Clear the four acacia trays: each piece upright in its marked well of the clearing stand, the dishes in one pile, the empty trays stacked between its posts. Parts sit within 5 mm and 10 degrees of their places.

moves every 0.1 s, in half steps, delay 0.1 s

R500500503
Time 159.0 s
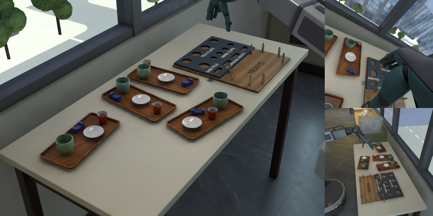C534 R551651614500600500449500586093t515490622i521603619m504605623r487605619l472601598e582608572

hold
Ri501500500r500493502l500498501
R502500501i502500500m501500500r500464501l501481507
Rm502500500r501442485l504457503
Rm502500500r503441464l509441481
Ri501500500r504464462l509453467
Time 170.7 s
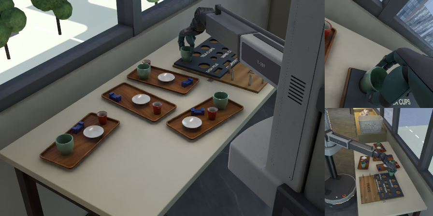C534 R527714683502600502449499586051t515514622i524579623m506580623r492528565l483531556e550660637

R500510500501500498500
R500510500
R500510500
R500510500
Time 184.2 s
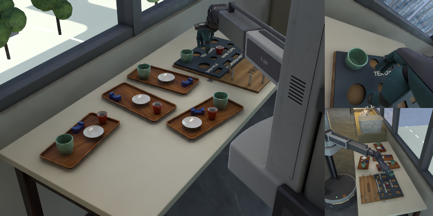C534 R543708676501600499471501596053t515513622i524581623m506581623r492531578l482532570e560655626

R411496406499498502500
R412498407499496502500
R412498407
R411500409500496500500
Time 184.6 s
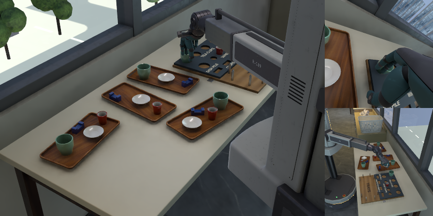C534 R522707653501600499469501595053t515513622i524581623m506581623r492531578l482532570e541654602

R411500409
R412500407499496502500
R411500406
R412500407499496502500
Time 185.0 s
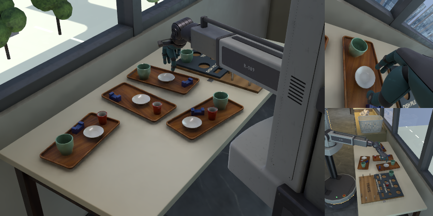C534 R502706632501600500467500594053t515513622i524581623m506581623r492531578l482532570e526653584

R412502407
R412502407499496502500
R412502407
R412502407498496499500
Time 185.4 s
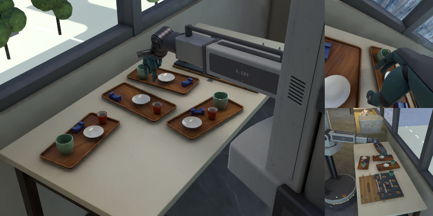C534 R485707614500600500465500594053t515513622i524581623m506581623r492531578l482532570e515654571

R411502409
R413502410499496502500
R414502408
R417504411499498502500
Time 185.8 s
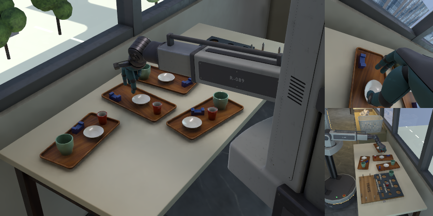C534 R464707592501600500463500593053t515513622i524581623m506581623r492531578l482532570e496654550

R424506421499498502500
R435508434
R448508446499498502500
R461510458
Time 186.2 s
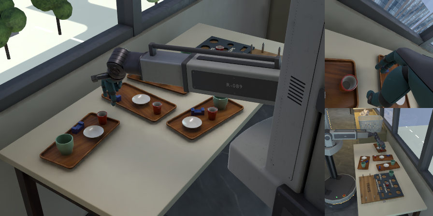C534 R448709575500600500462500592053t515513622i524581623m506581623r492531578l482532570e483656538

R476516475500498500500
R488520489
R497514498
hold
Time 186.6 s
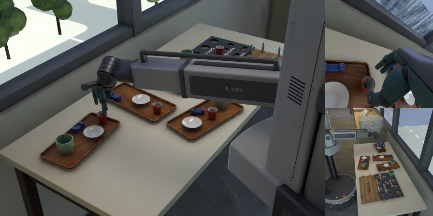C534 R444712570500600501461500592053t515513622i524581623m506581623r492531578l482532570e480658535

hold
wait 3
R502500504
hold
hold
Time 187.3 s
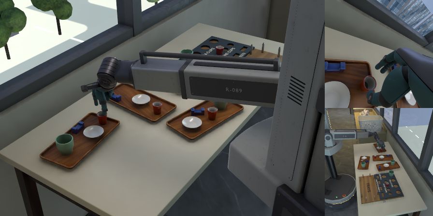C534 R444712570500600500461500592053t515513622i524581623m506581623r492531578l482532570e480659535

hold
R502510501
R500520500i499498500m500498500
R498526499t500504500i499495500m500495500
R498528499t500507500i500495500
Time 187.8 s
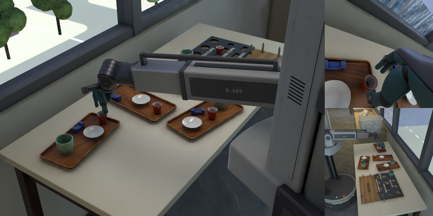C534 R444715570500600500461500592051t515514622i524580623m506580623r492531578l482532570e480662535

R500528500t500509500i500495500m500495500
R502524501i500495500m500495500
R500516503t500497500i500499500m500499500
R500510503t500503499i500495500m500495499r500499498l501500499
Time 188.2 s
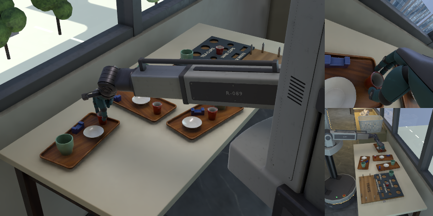C534 R443721569500600500461500592036t515522622i524573623m506573623r492531578l482532570e480666535

R502506501t500501500i500498500m500498500r499500500l500500501
Rt500501500i500499500m500499500l500500501
Rt500506499i500497499m500497499r500500499l501500500
Rt500502500i500499500m500499500r501500500l500500501
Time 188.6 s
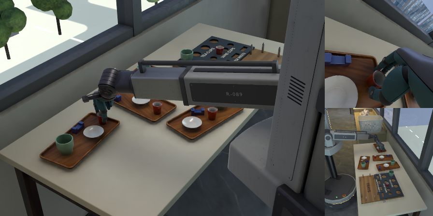C534 R443722569500600500461500592032t515523621i524570623m506571622r491531578l482532570e480667535

R500500503t500503500i500497500m501496500r500500499
Rt500500501i500502500m500501500
Rt501506499i500499500m500498499r500500498l501500499
Rt501511497i499497499m500496498r500499496l502499496
Rt501512496i499495499m500494498r500499496
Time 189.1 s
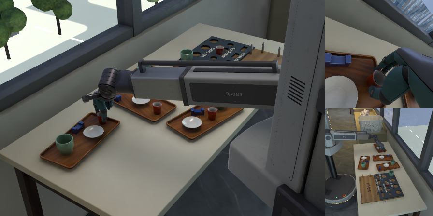C534 R443722569500600500461500592029t515525622i524570623m506570622r491531577l482532570e480667535

Rt501512497i499494499m500493498r500499496l502500496
Rr500499496l502500496
Rt500508498m500494499r500499496l502500496
Rt500507498i500496499m500495499r500499496l501499496
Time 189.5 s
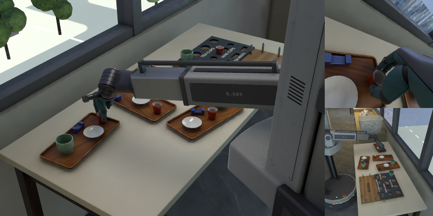C534 R443722569500600500461500592028t515526621i523569623m506569622r492530573l483531565e480667535

Rr500499496l501499496
R502496501i500497500m500496499r500499496l500500497
R502484504r500499496
R505472506r500500496l500501498
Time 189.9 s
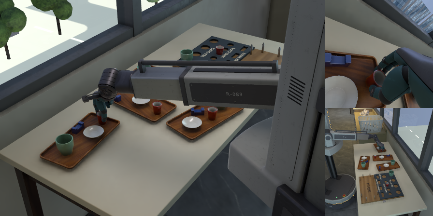C534 R443722569500600500461500592028t515526621i524569622m506569622r492529569l484530560e480666535

R515468516
R529468532
R544474548r500500497
R559480562
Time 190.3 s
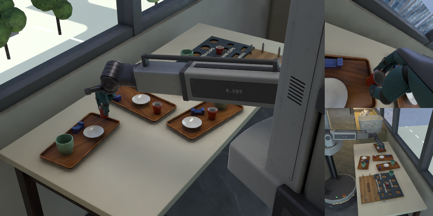C534 R448715574500600500461500592028t515526621i524569623m506569623r492529566l483531557e485660539

R573482577
R581486585t500509498i499496499m500495498
R588490593t500510498i499495499m500494498
R588492593t501512497m500493498
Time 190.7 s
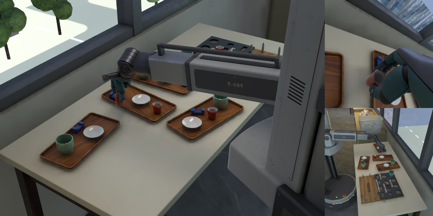C534 R461712588500600500461500592028t515526621i524569623m506569622r492528565l483531557e496658550

R588494593
R588496593t501513497i499494499
R589496591
R589498591
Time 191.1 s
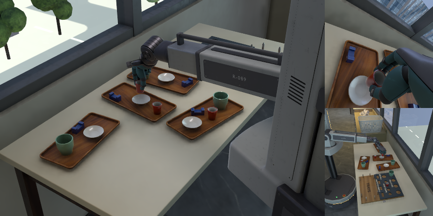C534 R482710610500600500461500592028t515526622i523569623m506569622r492528565l483531557e516656570

R588498593
R588500593
R588500593
R587500590
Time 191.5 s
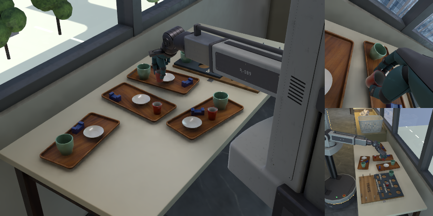C534 R499710627500600500461500592027t515526622i523569623m506569623r492528565l483531557e527656583

R589500591
R588500593
R586502592
R587502590
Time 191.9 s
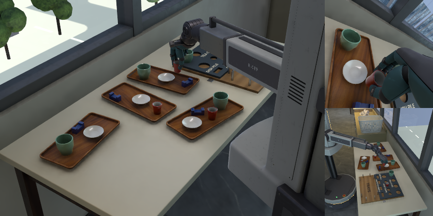C534 R518710647500600500461500592027t515526622i523569623m506569623r492528565l483531557e542657600

R587502590
R588502593
R586504592
R583504587
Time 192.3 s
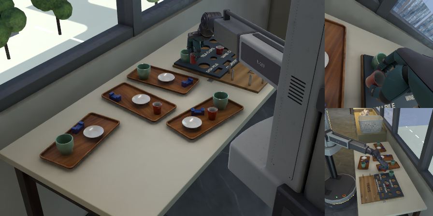C534 R536711666500600500461500592027t515526622i523569623m506569623r492528565l483531557e557657618

R574506578
R564506568
R550508553
R538512539
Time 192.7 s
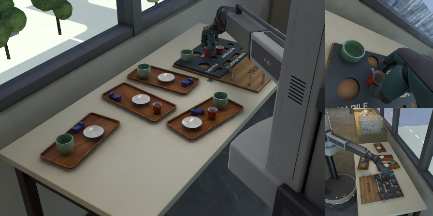C534 R553712683500600500461500592027t515526622i523569623m506569623r492528565l483531557e571659635

R525518524
R510520513t501508498i500497500m500495499l501500500
hold
R500504500i500496499
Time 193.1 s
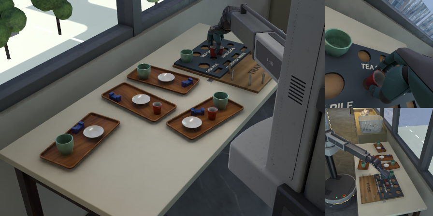C534 R558715689500600500461500592028t515526622i524569623m506569623r492528564l483531557e575662640

R500500500
hold
hold
hold
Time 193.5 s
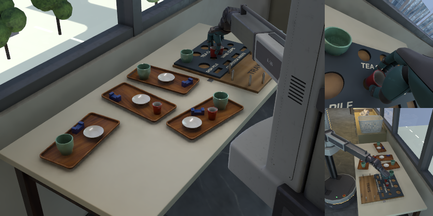C534 R559716689500600500461500592028t515526622i524569623m506569623r492528564l483531556e575662640

R498500499
hold
R498500499
hold
hold
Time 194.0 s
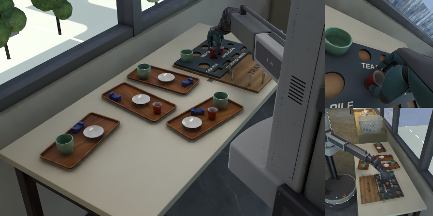C534 R558716689500600500461500592028t515526622i524569623m506569623r492528564l483531556e575662640

hold
R500502500500500497500
R500504500500500493500
R500506500500500493500
R499508502
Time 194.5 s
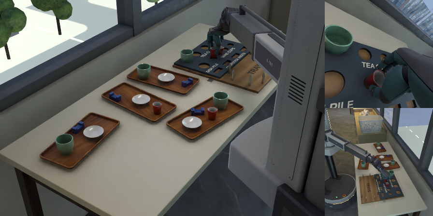C534 R558716689503600500461501592028t515526622i524569623m506569623r492528564l483531556e574662640

R499510502
R500510500
R500508500
R500508500
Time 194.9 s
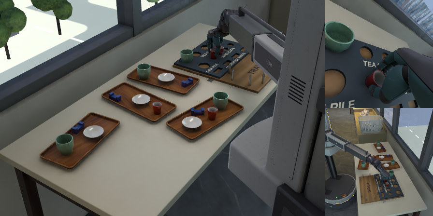C534 R558719689504600500461501592028t515526622i524569623m506569623r492528564l483531556e574664640

R500508500
R500508500
R500506500
R500504500m499494498
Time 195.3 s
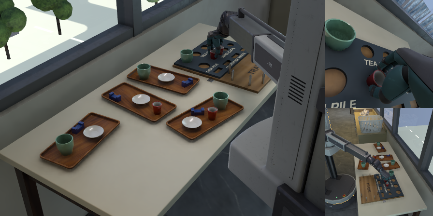C534 R558720689504600500461501592028t515526622i524569623m506569623r492528564l483531556e574666640

hold
hold
Rt500506499i499497500m500496499
R499498502t500502500i500499500m500499500r500500499
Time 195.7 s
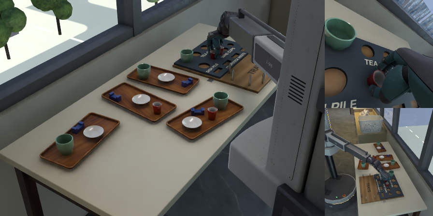C534 R558721689504600500461501592028t515526622i524569623m506569623r492528564l483531556e574666640

Rt500499500i500501500m500501500r500500501
Rr499500500
Ri500501500m500501500r500500499
Rt500499500i500501500m500501500r500500499
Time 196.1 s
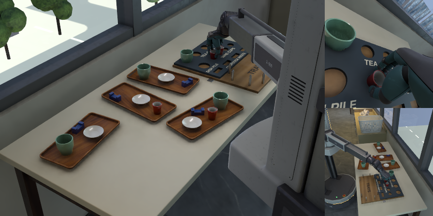C534 R558720689504600500461501592031t515524622i524570623m506570623r492528565l483531556e574666640

R500498500t500497500i500503500m500503500
R500494500t500493500i500507500m500507500r500500503l500499503
R500484500t500493500i500507500m500507500l499500508
R500474500t500500499i500501500m501500500r499502508l499500506
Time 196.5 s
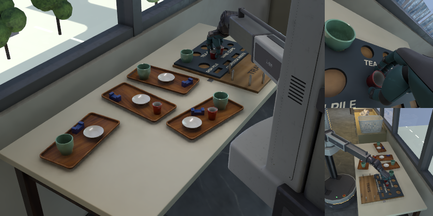C534 R558720689504600500461501592041t515520622i524575623m506575623r492528567l483530558e574665640

R497462498t500499500i500501500m501501500r499502507l499502509
R490454493499500502500t500496500i500505500m500504500r499501505
R474458481499502502500t500491500i500509500m500509500r500501503l500501506
R458464469499502502500t500490500i500511500m500510500r500501503
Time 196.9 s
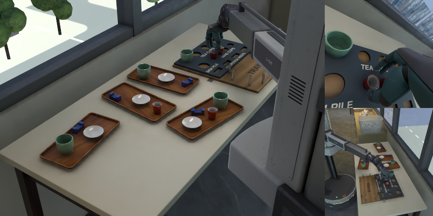C534 R556710687503600500461501592052t515515622i524581623m506581623r492530575l482532568e572657638

R440474453499504502500t500489500i500510500m500511500l500501502
R427482441500506503500t500489500i500510499m500511500l500501502
R414488431500506503500t500489500i500510498m500511500
R406492425499506502500
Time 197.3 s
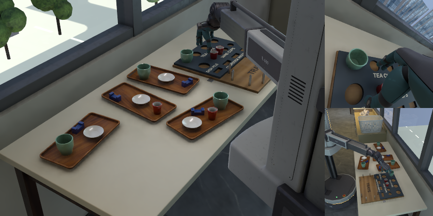C534 R543706676502600500464501593076t515502622i524593622m506593623r492531578l481532570e563654630

R405496424499506502500i500503499
R405500424500508503500l501500500
R406506425499508502500
R411508429499506502500
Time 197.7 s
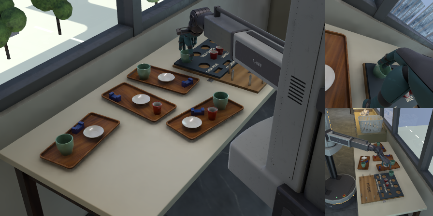C534 R520706658501600500470500595086t515497622i524598621m506598623r492531578l482532570e541653610

R421512439500504500500
R436518449500504500500
R452526461
R466530472
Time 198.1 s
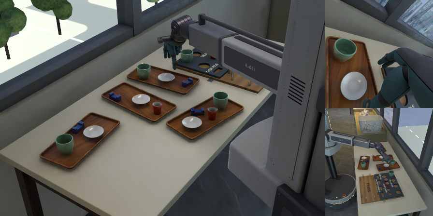C534 R506709646501600500473500596086t515497622i524598621m506598623r492531578l482532570e529656599

R481530486
R494526495
R500516500
hold
